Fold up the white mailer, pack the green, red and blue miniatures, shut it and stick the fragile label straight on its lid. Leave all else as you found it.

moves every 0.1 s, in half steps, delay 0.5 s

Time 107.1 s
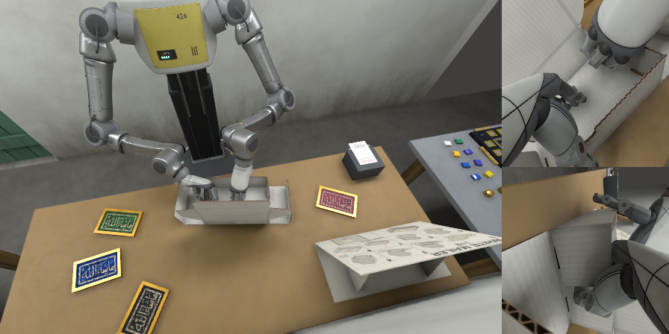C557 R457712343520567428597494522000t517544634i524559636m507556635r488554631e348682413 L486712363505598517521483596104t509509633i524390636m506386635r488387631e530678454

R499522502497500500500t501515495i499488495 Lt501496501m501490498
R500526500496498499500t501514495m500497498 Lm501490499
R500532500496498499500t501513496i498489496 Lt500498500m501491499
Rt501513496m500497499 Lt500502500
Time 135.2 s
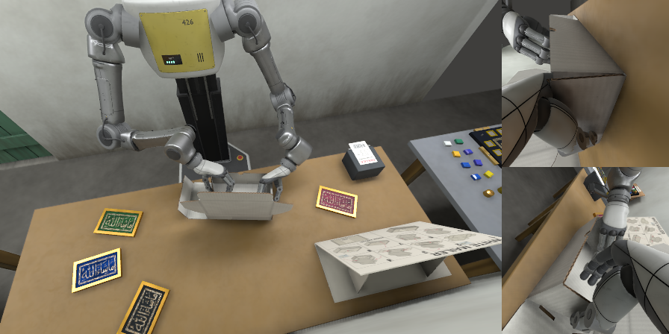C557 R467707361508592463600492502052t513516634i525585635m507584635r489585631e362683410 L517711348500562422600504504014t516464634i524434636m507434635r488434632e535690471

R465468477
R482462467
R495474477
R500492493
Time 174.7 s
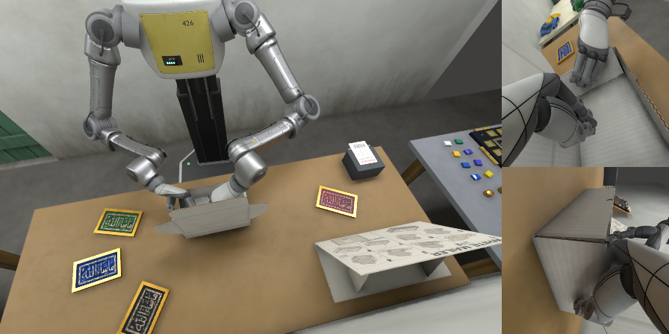C557 R437707330519557420598494519019t516535633i524569635m506569634r489567632e341684423 L473697340500600500590500543000t518452633i525445636m507447634r489442632e546659419

Rt498517494i499489497 L514494518
Rt498517494 L502498504501498498500
Rt498519494i499489497m500497500r500499500
Rt497519493i499489496m500497499
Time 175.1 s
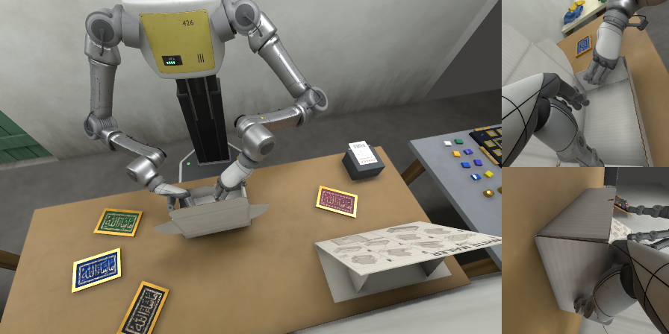C557 R437707330519557420598495519015t516536633i525568635m506566634r489566632e341685424 L482686351500600499578500562092t510504635i526396637m508394637r488391633e556658429

Rt497520493i498488496m500496499r500499500
R499508502500500500500t497520492i498486496m500494498r500498500 L500500503
Rt497521492
Rt497523491i498486495m499494498
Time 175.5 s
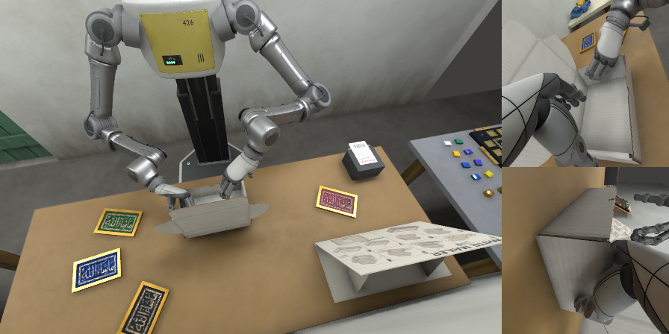C557 R437707330519557420598495519012t517538632i525567635m507565633r489564632e341685424 L485685354500600500575500566104t509510633i525388635m506387635r488387632e559659434

Rt497524490i498485494m499493497
Rt497526489r500498499
Rt497526489i498485495m500493497r500494498
Rt497526489m500492497
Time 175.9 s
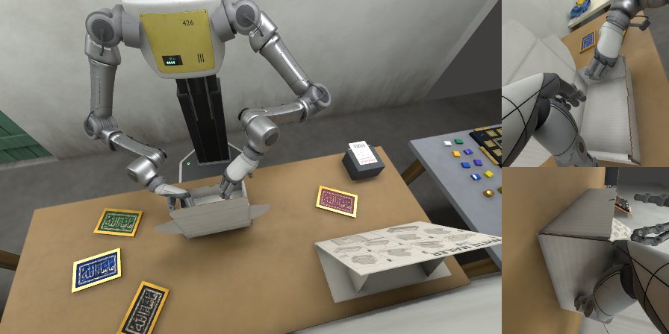C557 R437707330519557420598495519010t517539632i525566635m507564634r489563632e341685424 L485685354500600500575500566104t509510633i525388635m506387635r488387632e559659434

Rt497526489i497484495r500494498
Rt496526489i497485494
Rt496526488
Rt496526489
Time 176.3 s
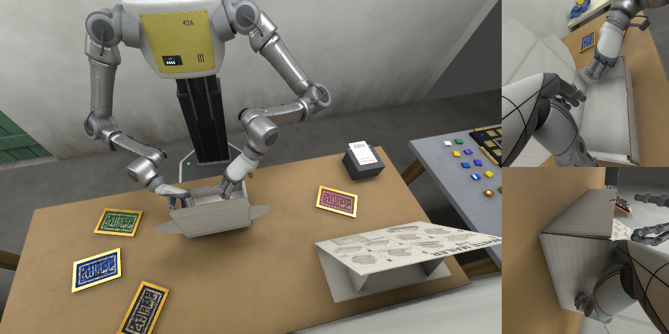C557 R437708330519556420598495519008t517540632i525564635m506564634r489563632e341685424 L485685354500600500575500566104t509510633i525388635m506387635r488387632e559659434

R497508500498502499500t496526488
R499510502494500498500t495526488r500494498
R498512503490500497500t495526488m499492496
R496514502488502496500t494525489
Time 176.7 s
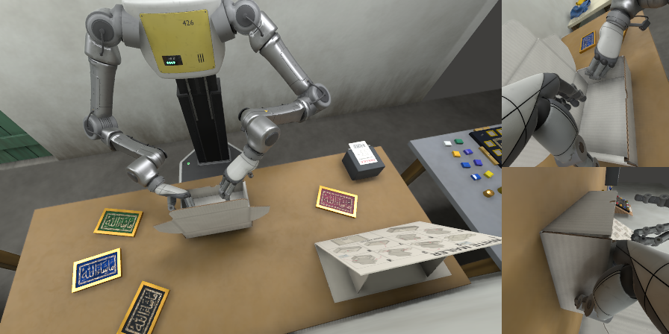C557 R437708330519557420598495519007t517540632i525563635m507563634r489562632e341685424 L485685354500600500575500566104t509510633i525388635m506387635r488387632e559659434

R496516502488500496500t494525489
R496518502485500497500t503526488i498484493m500494497r500495498
R494520501485500497500t503527488m500493497r500494497
Rt503527488
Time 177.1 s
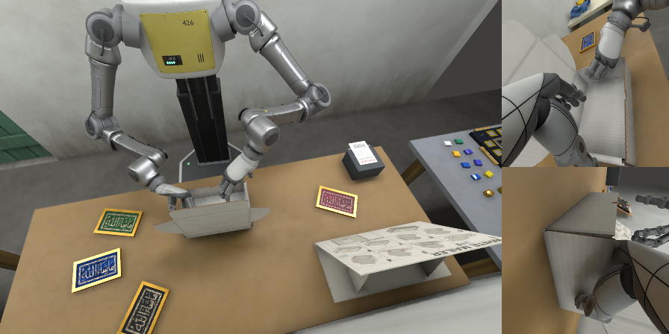C557 R437708330519553418598496520006t517540632i525563635m507563634r489562632e341685425 L485685355500600500575500566104t509510633i525388635m506387635r488387632e559659434

Rt503527488
Rt503527488i496485494
Rt503527488
R494522501483500496500t503527488
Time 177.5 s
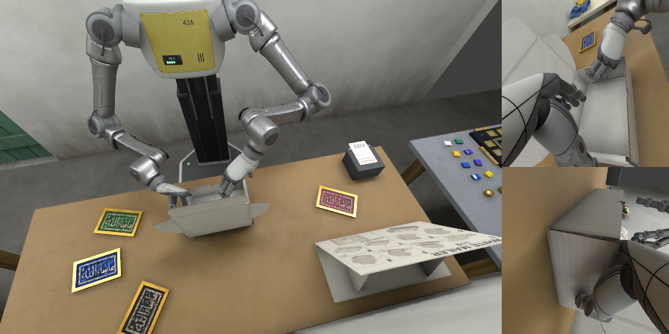C557 R437707330519549415598495520004t517542632i525561634m506562634r489562632e342687427 L485685355500600500575500566104t509510633i525388635m506387635r488387632e559659434

R496524499477500494500t503526488
R494528501475500494500t503527488
R496534499472500495500t503527488
R496536499472500495500t503527488
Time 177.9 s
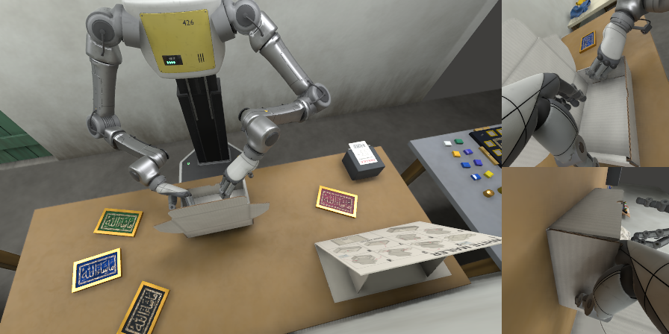C557 R437708330519550416598495520003t517542632i525561634m507562634r489562632e342686427 L485685355500600500575500566104t509510633i525388635m506387635r488387632e559659434

R494538498t503527488
Rt503527488
Rt503527487
Rt503527487
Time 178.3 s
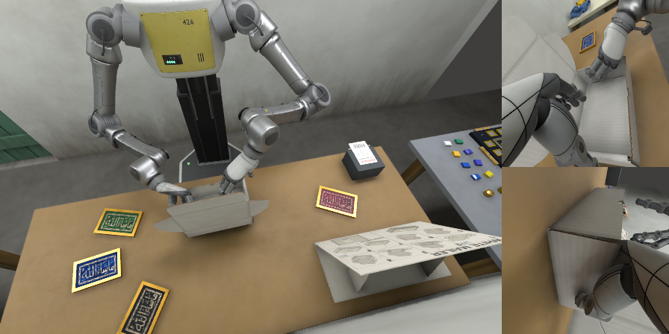C557 R437707330520547414598495520003t517542632i524561634m507562634r489562632e342687428 L485685355500600500575500566104t509510633i525388635m506387635r488387632e559659434

Rt503527487
Rt503527488
R492534497480502498500t502519492i499489496m499495498r500495498
R495526497491502499500t500506498i500497499m500498499r500499500
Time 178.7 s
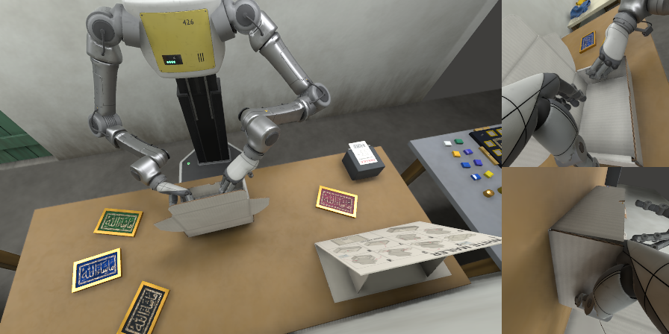C557 R438707331521545413598494520004t517542632i524562635m507563634r489563632e342687429 L485685355500600500575500566104t509510633i525388635m506387635r488387632e559659434

R498516496500500500500t500499500i499500500m500501500r500501500
R500502497506500499500i499501500
R500494497510500500500t500500499m500501500r500501500
R500492500506500499500i500501500m500501500r500501500
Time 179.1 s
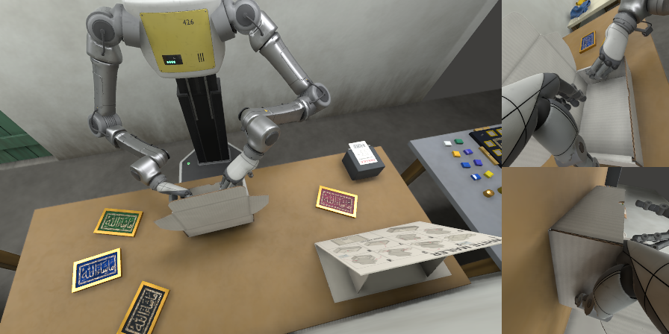C557 R438707331521545413598495520004t517542632i524562635m507563634r489563632e342687429 L485685355500600500575500566104t509510633i525388635m506387635r488387632e559659434

Rt500498500i500503500m500504500r500504500
Rt499492501i501508500m500507500r500509499
Rt498489501i501509500m500508500r500509499
Rt498491501
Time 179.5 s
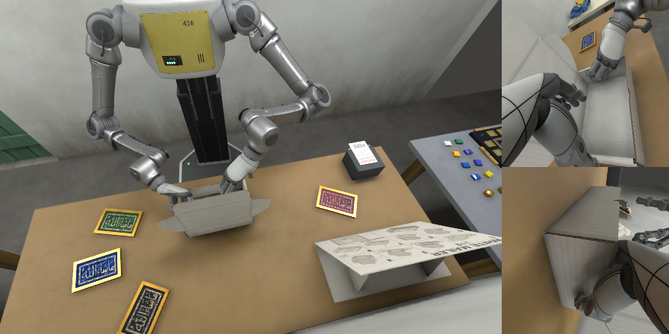C557 R438708330519555418598495520008t517539633i524563635m507564635r489564632e342686425 L485685354500600500575500566104t509510633i525388635m506387635r488387632e559659434

Rt499495501m500503501
hold
R499498502
hold
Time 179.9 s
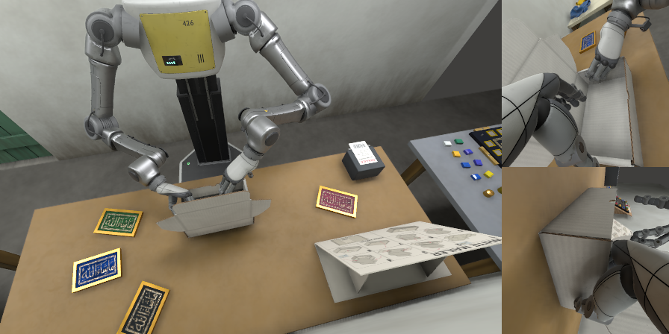C557 R438707330519556419598495520017t516535633i524568635m507569634r489570632e341685424 L485685355500600500575500566104t509510633i525388635m506387635r488387632e559659434

hold
R498498503
R497498505
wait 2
R499494502
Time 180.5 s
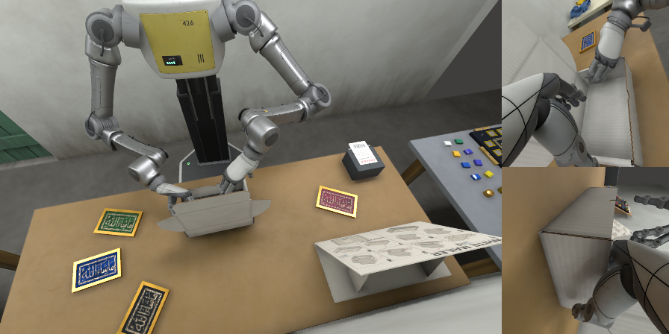C557 R438707330519555419598495520029t515528634i525573635m507573635r489574631e341685424 L485685354500600500575500566104t509510633i525388635m506387635r488387632e559659434

R499472502e503498492
R499446502e502494484
R500432503507504500500
R499430502517508500500t500499500i500502500m500502500r500501500
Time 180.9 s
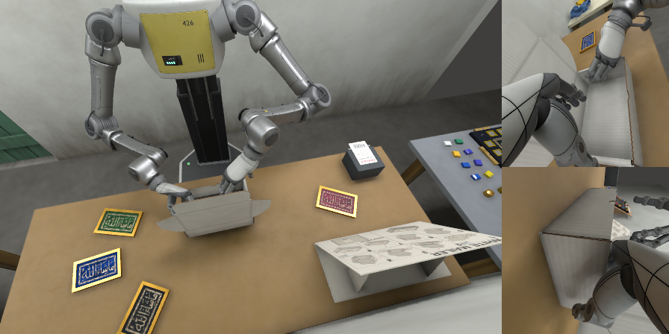C557 R438707331519555419598495520029t515528634i525573635m507573635r489574631e341685425 L485685354500600500575500566104t509510633i525388635m506387635r488387632e559659434

R492436501524510500500t499495500i500505500m500505500r500505500
R482448504529512501500t499492500i500509501m500508500r500508500
R467462508530514499500t498490500i500511501m500510500r500510500
R457474512532516500500t498489500i500511500m500511500r500511500
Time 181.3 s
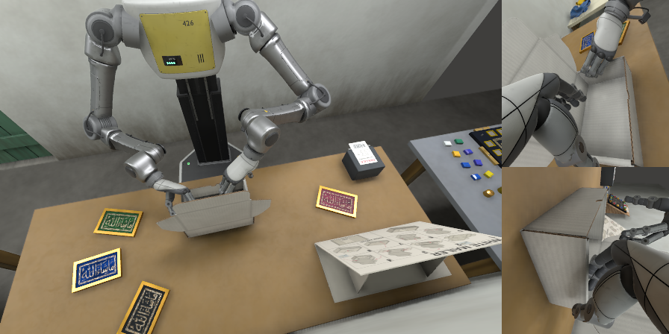C557 R437700331519556419598495519029t515528634i525573635m507573635r489574631e341685424 L485685354500600500575500566104t509510633i525388635m506387635r488387632e559659434

R454482514532514500500t498489500i500511500m500511500r500511500
R452484512532514500500t498488500i500511500m500511500r500511500e482482487
R452486512532514500500t498488500i500511500m500511500r500511500
R456488513529514501500t498489500i500511500m500512500r500511500
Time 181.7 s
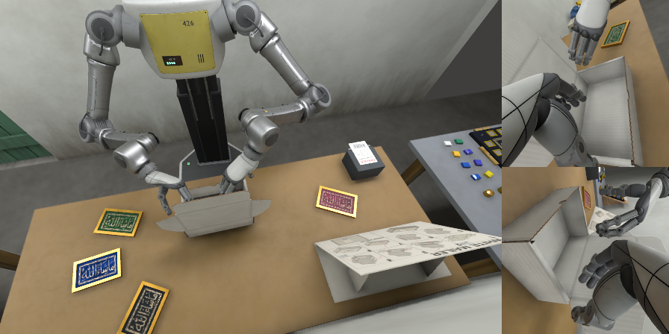C557 R435688332512570430599492510041t514522634i525580636m507579635r489580631e341681416 L485685354500600500575500566104t509510633i525388635m506387635r488387632e559659434

R473492508516508502500t498489500i500511500m500512500r500511500
R490496503t498489500i500511500m500511500r500511500
R499498502502500501500t499490499i500509500m500510500r500510500
Ri500506499
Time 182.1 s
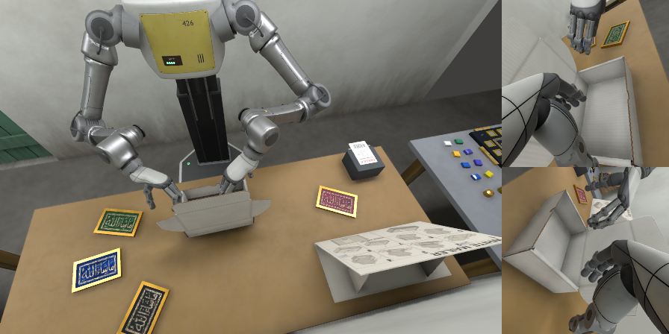C557 R424685335506585448600491496068t512509634i525594636m507593636r489594631e336676413 L485685354500600500575500566104t509510633i525388635m506387635r488387632e559659434

hold
hold
Rt499496499i500506498m499503499r500501499
Rt498487494i500514493m500511494r500507497
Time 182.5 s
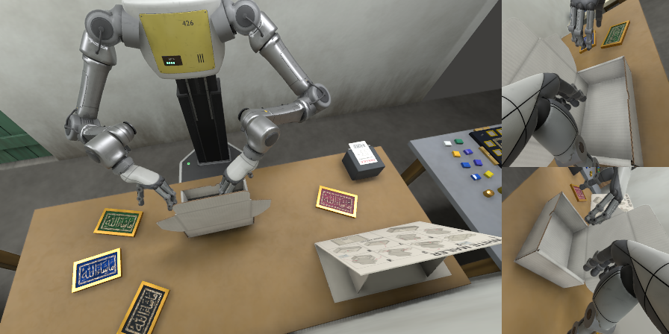C557 R419684336503590457599492491097t509495634i525609636m507608636r489608632e333674411 L485685354500600500575500566104t509510633i525388635m506387635r488387632e559659434

Rt497477487i500524483m500521485r500514492
Rt498476484i500524481m500523483r500522485
Rt498483487m500520483r500522483
Ri500509489r500514488
Ri500504495r500506493
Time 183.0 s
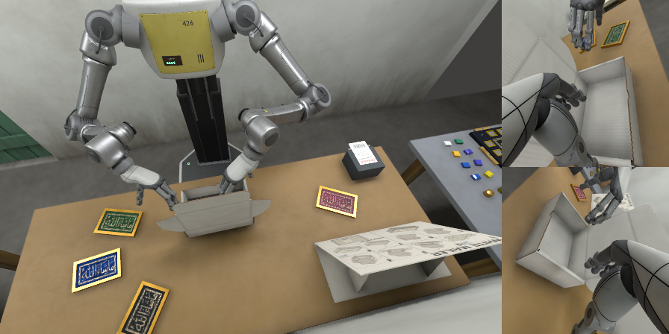C557 R419684336503590457599493491104t509489633i525613634m507613636r489613631e333673411 L485685354500600500575500566104t509510633i525388635m506387635r488387632e559659434

Rm500502498r500504495
R496500502501504498500t500501500i500498502m500497502r500497503 L502498504
R486500500503516495500t500504503i500494507m500494506r500493507 L524494515499496502500
R472500498506528495500t501507506i500490509m500490509r500489510 L548490526496490502500
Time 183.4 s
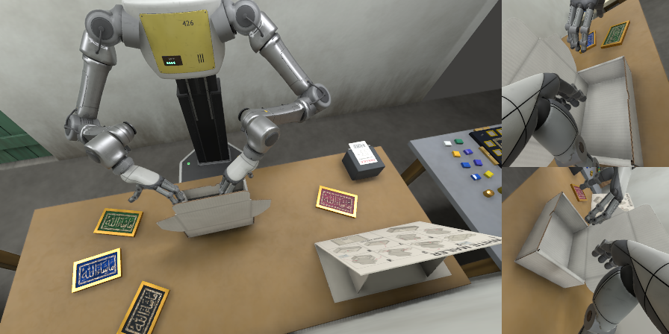C557 R419684336503590457599493491104t506464617i525639616m507637618r489634618e333673411 L485685354500600500575500566104t509510633i525388635m506387635r488387632e559659434

R466500500507534493500t501509509i500489510m500489510r500488509 L567488537496486502500
R466500500507536493500t501512508i500488509m500489509r500489509 L580486542496484502500
R463500496507538493500t501511506i500489509m500489509r500489508 L586484544498482503500
R465502495507536493500t501511505i500488508m500489508r500489507 L585484543497482505500e539482584
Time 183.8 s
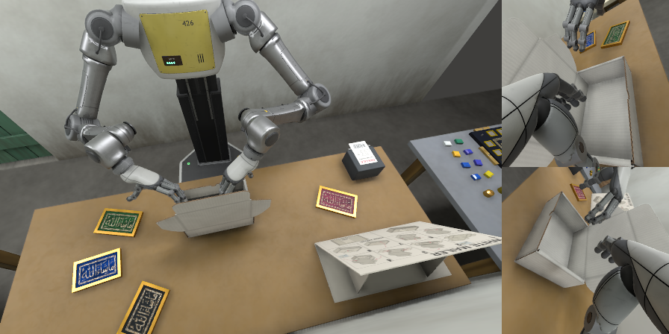C557 R419684336503590458599492490104t506461615i525642612m507642613r489641610e334674411 L485685355500600500575500566104t509510633i525388635m506387635r488387632e559659434

R465502495509536491500i500489507m500489507r500494503 L579486541496484502500
R463502496509536494500t501505501i500494503m500494503r500495502e522520518 L571488538496484502500
R463500496509536494500t501504501i500496502m500495502r500498501 L560488533498486503500
R463500496507536493500t500502501i500499500m500499500 L548492526499490502500
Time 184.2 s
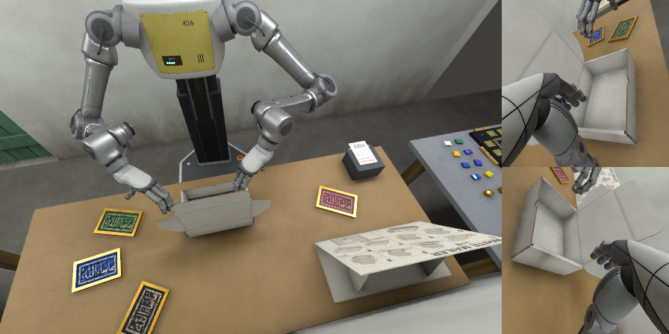C557 R412684336498593463593488466104t506471624i525630624m507630624r489627623e334678417 L499683361499600497568503573104t509510633i525388635m506387635r488387632e568656448

R462502495507536493500t499504501i500494503m500496501 L526496516
R461502497507536493500t500499500i500500501m500499500
R462502495507536493500t500502502i500500501 L499498502
R463502496509536494500t500508502i500497500m500499500
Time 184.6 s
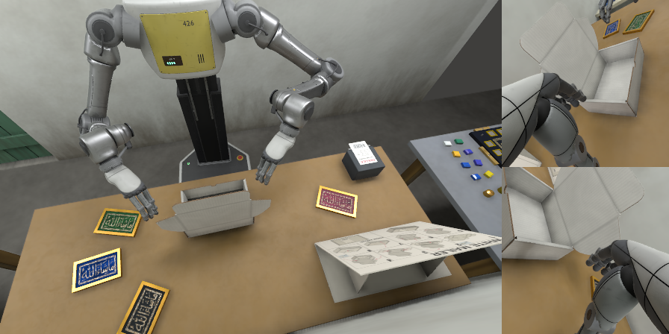C557 R404685335495595470579486441104t508482629i525617632m507617633r489617629e338682422 L517680370496600494558508581104t509510633i525388635m506387635r488387632e577651467

R462500498509536494500t500501501i500499500m500501501
R462500498507536493500t500501500i500501499m500501500
R462502495507536493500i500503499m500501500
R463502496509534494500
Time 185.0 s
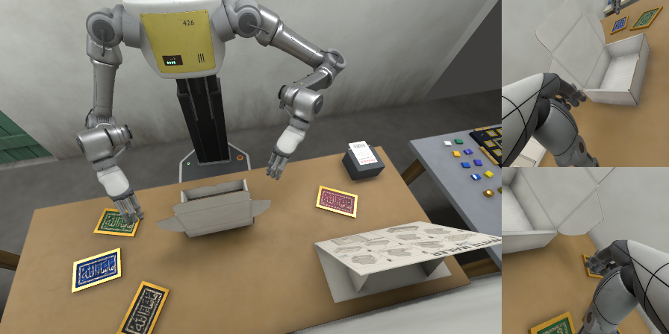C557 R396685334493597478559486420104t508486630i525614634m507614634r489616630e342685425 L524679373495600493554509584104t509510633i525388635m506387635r488387632e579648474

R461502497509534494500 L497498500
R463506496507536493500
R463512496507534493500
R465518497508530496500
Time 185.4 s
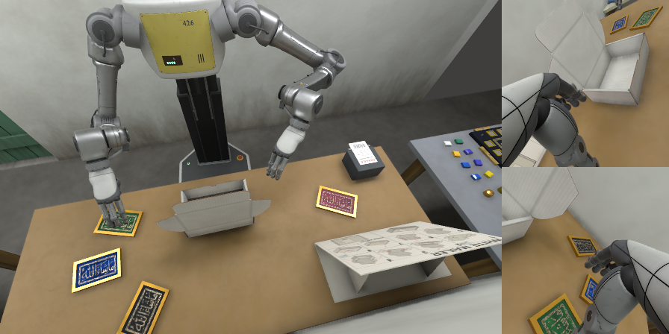C557 R388686333494599487534489407104t508487632i525614634m507615634r489616630e346688426 L524679373495600493554508584104t509510633i525388635m506387635r488387632e579648474

R470532498504518498500
R478544499
R486530502
R493510503500500500500
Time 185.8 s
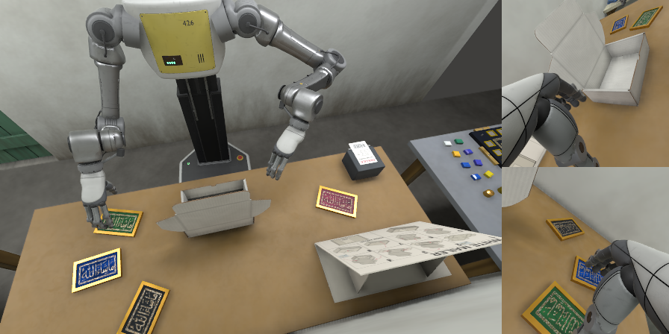C557 R380687332498600494507495400104t508487632i525615633m507615634r489616630e350689425 L524679373495600493554508584104t509510633i525388635m506387635r488387632e579648474

hold
hold
hold
hold
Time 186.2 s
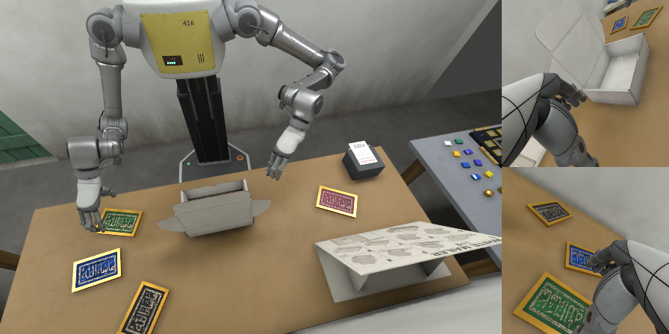C557 R374694332500600498493498400104t508487632i525615633m507615634r489616630e351690428 L524679373495600493554508584104t509510633i525388635m506387635r488387632e579648474

hold
L496496502
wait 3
R500528500500502500500t500501501r500498501
R502558497500504500500t500505501i500497501m500499500
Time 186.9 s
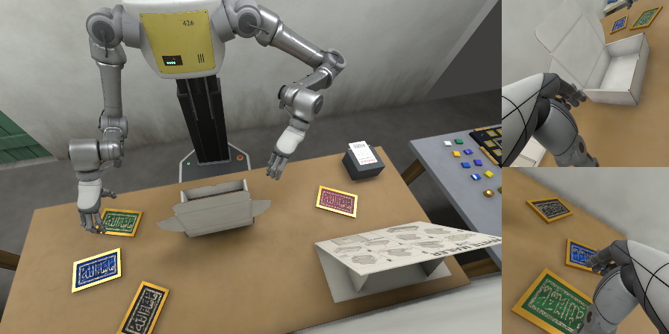C557 R373696332500600498493498400104t508487632i525615633m507615634r489616630e351690429 L524679373495600493554508584104t509510633i525388635m506387635r488387632e579648474

R501572498t500501501i500499501m500499501r500500501
R500570500t500503501i500499500m500499500r500500501
R499558502500502500500t500507502i500497501m500498501
R499540502t500501500i500499500m500499500r500499500
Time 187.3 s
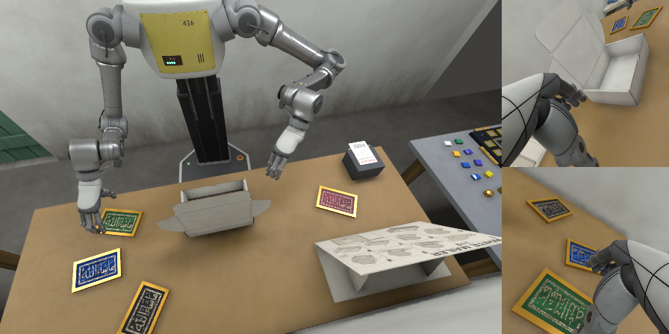C557 R373696332500600498493498400104t508487632i525615633m507615634r489616630e351690429 L523678373495600493554508584104t509510633i525388635m506387635r488387632e579648474

R499520502t500498499
hold
hold
Rt501505501m500499501r500498500
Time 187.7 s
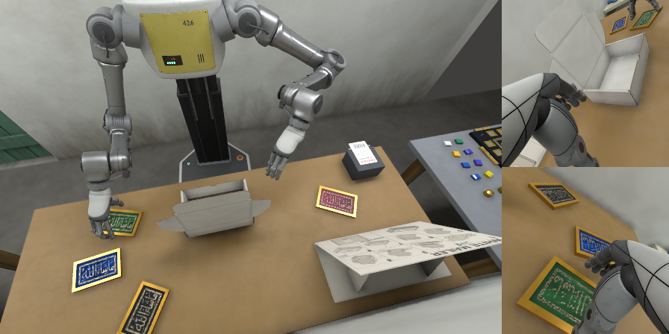C557 R374712331500600499491499400104t509490633i525613634m507614634r489615631e353693435 L523678373495600493554508584104t509510633i525388635m506387635r488387632e579648474

Rt501509501i500497501m500496501r500495500
Ri500494501m500492501r500491500
Rt501506500i500491501m500490500r500490500
Rt500499500i500490500m500489500r500498500
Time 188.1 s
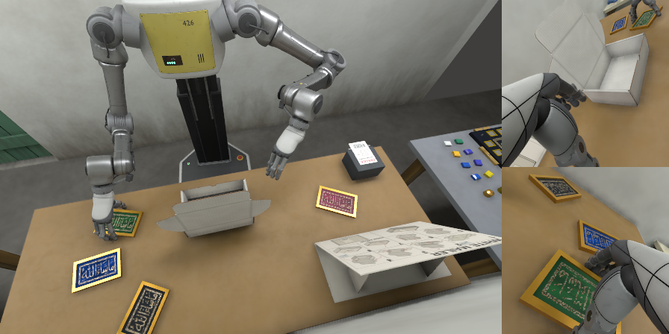C557 R374716331500600499490499400104t509490632i525613634m507613635r489614631e354694437 L523678373495600493554508584104t509510633i525388635m506387635r488387632e579648474

Rt501514501i500496501m500500501r500498501
Rt501527501i500492502m500499500r500496501
Rt502539500i499488503m500497501r500495501
Rt502533500i499484503m500493500
Rt502533499i499481502m500490500
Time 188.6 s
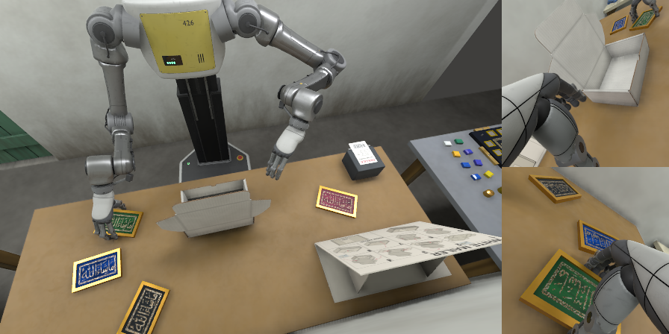C557 R374715331500600499490499400095t510496633i525608635m506608635r489607631e354694437 L523678373495600493554508584104t509510633i525388635m506387635r488387632e579648474

Rt501532498m500489500
Rt501532498
Rt501533498
R498494503t501533499
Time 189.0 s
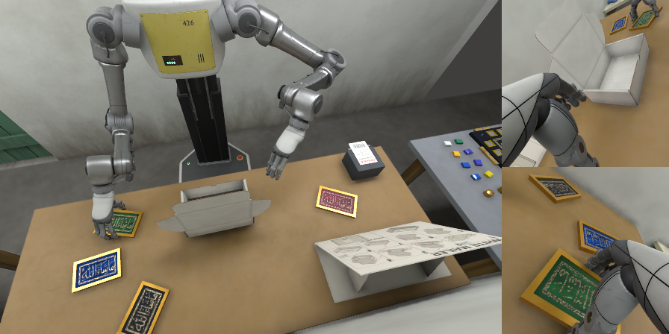C557 R374716331499600499490499400093t510499634i525608635m507609635r489608631e354694437 L523678373495600493554508584104t509510633i525388635m506387635r488387632e579648474

R499468502t501532499
R499436502498498499500t501533499
R503412502498492499500t501533499
R515400503500486500500t501533499
R541406507502484501500t501533499
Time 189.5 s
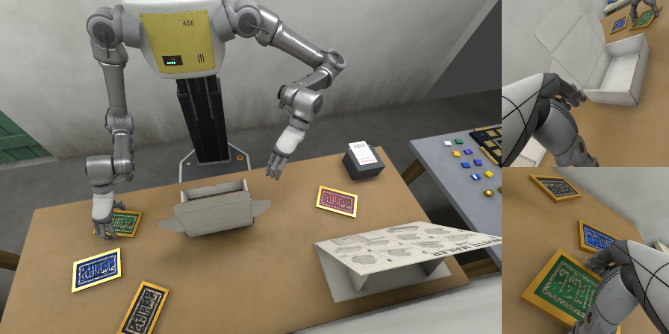C557 R374715331500600499490499400092t510500634i525608635m507608635r489608631e354694437 L523678373495600493554508584104t509510633i525388635m506387635r488387632e579648474

R568424511500484500500t501533499
R589452516500482500500t501533499
R602478519500482500500t501533499
R605492518500484500500t501533499
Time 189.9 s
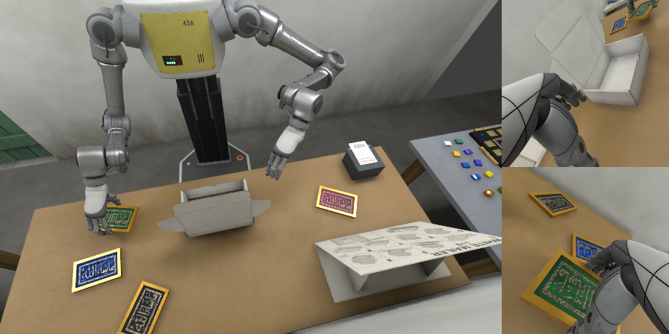C557 R375701331500600498494498400092t510499634i525607635m507608635r489608631e352692433 L523678373495600493554508584104t509510633i525388635m506387635r488387632e579648474

R605496518501484498500t501533499
R605498518501484498500t501533499e529492474
R605498518500486500500t501533499e516486467
R602498519501490498500t501533499e522484466
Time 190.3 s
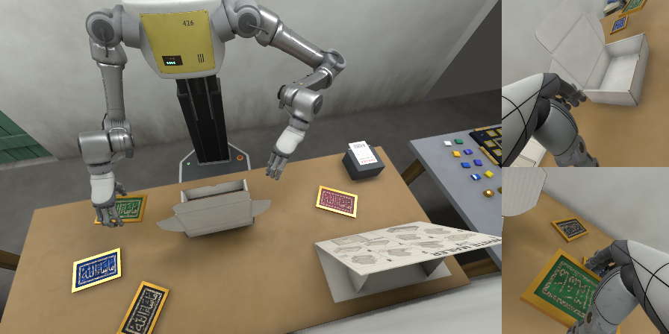C557 R391688334500600498507498400092t510499634i525607635m507608635r489608631e357690423 L523678373495600493554508584104t509510633i525388635m506387635r488387632e579648474

R605498518t501533499e517476456
R607498519t501533499e520472451
R604498520t501533499e525468447
R604498520t501533499e527460441
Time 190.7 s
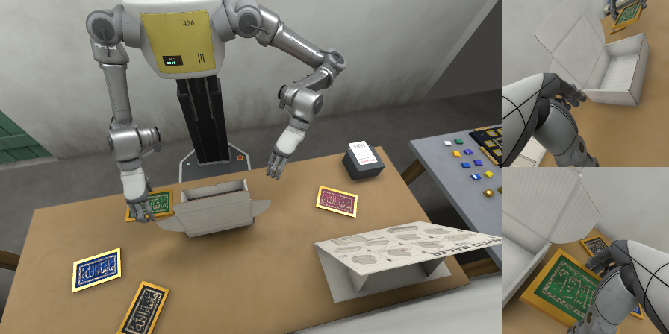C557 R415687337499600498519498402092t510499634i525607635m507608635r489608631e366689419 L523678373495600493554508584104t509510633i525388635m506387635r488387632e579648474

R603500517t501533499e529452435
R596510514t501533499e530452440
R581522511t501533499e530460455
R551536504t501533499e515474472
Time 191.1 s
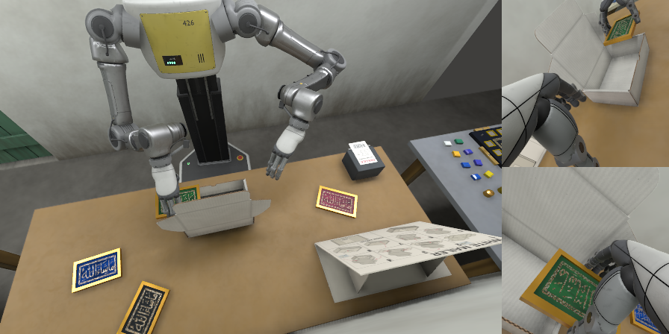C557 R439687341500600498522499402092t510499634i525607635m507608635r489608631e371684410 L523678373495600493554508584104t509510633i525388635m506387635r488387632e579648474

R524544497t501533499e503492490
R505530496t501533499
Rt501533499
Rt501533499
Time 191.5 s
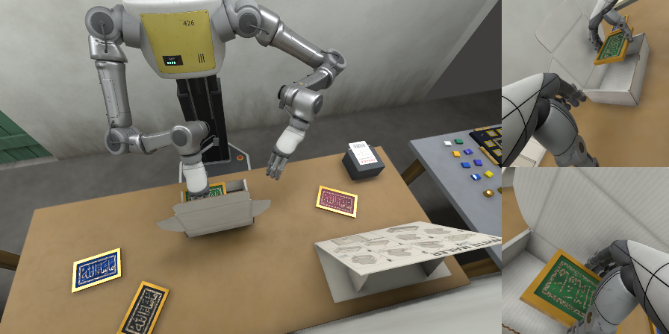C557 R461689344499600498522499402092t510499634i525607635m507608635r489608631e377675397 L523678373495600493554508584104t509510633i525388635m506387635r488387632e579648474

Rt501533499
R498502503t501533499
R498526503t501533499
R498550503t501533499
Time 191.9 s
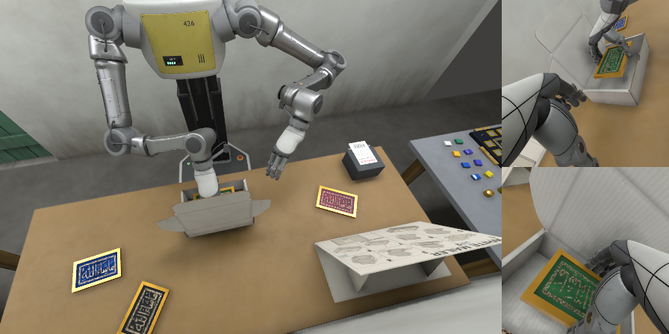C557 R466697343500600499522499402092t510499634i525607635m507608635r489608631e379672394 L523678373495600493554508584104t509510633i525388635m506387635r488387632e579648474

R498562506498502499500t501533499
R498562506t501533499
R499550504t501533499e497508510
R499536504t501533499
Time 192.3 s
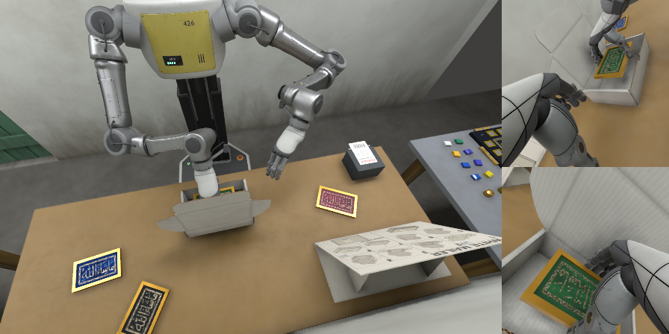C557 R466698344500600499522498402092t510499634i525607635m507608635r489608631e379673394 L523678373495600493554508584104t509510633i525388635m506387635r488387632e579648474

R498516503t501533499
R498504503t500533499
Rt500533499
Rt500533499
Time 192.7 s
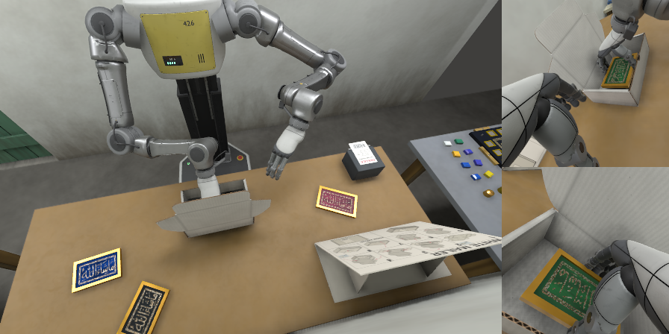C557 R466711344500600498521498402092t510499634i525607635m507608635r489608631e378677399 L523678373495600493554508584104t509510633i525388635m506387635r488387632e579648474

Rt500525500i499487502m500493500r500495501
Rt500508501i500496501m500498500r500498500
Rt500499500i500501500m500501500r500501500
hold
Ri500501500m500501500r500501500
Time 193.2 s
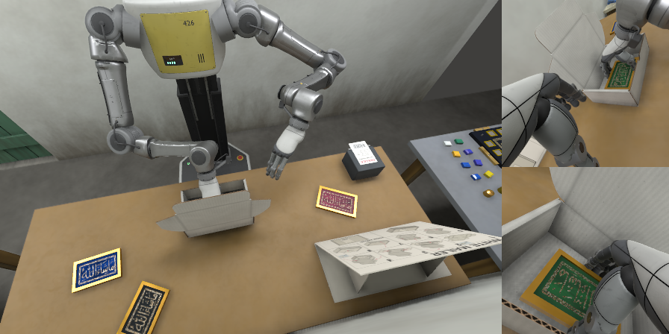C557 R467715345501600498521498402092t510499634i525607635m507608635r489608631e377677400 L523678373495600493554508584104t509510633i525388635m506387635r488387632e579648474

Rt500501500i500501500m500501500r500501500
Rt500498500i500503500m500503500r500503500
Rt499493500i500505499m500506499r500506499
Rt499491499
Rt499495499i500501499m500503499r500502500
Rt500499500i500499501m499500500r500499501
Rm500498501
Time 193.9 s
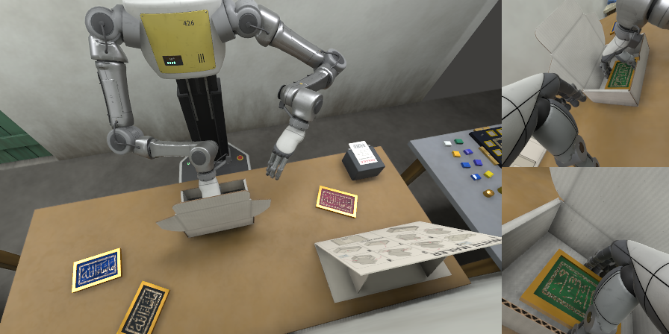C557 R467715345501600498521498402097t510497633i525610635m507610635r489610631e377677400 L523678373495600493554508584104t509510633i525388635m506387635r488387632e579648474

R499492502
R499466502
R497434500
R497410500
